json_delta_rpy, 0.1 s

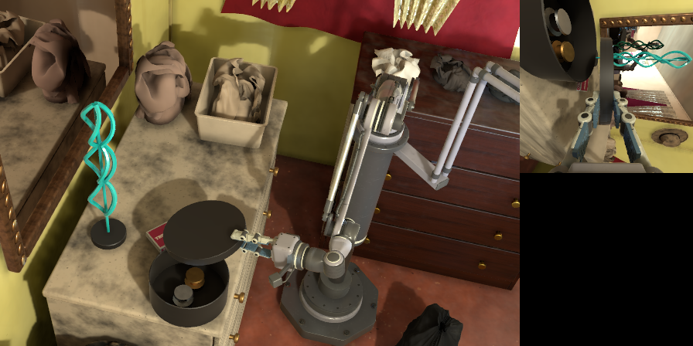R 566 119 152, 50 -84 -21, 10 -18 98, 19. Camera 1225 914 1466, -46 -52 -72, -81 58 9

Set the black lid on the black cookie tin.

{"arm": {"position": {"x": 14.5, "y": 10.3, "z": -0.5}, "rotation": {"roll": -0.4, "pitch": -0.1, "yaw": 2.3}, "grip": 0.01}}
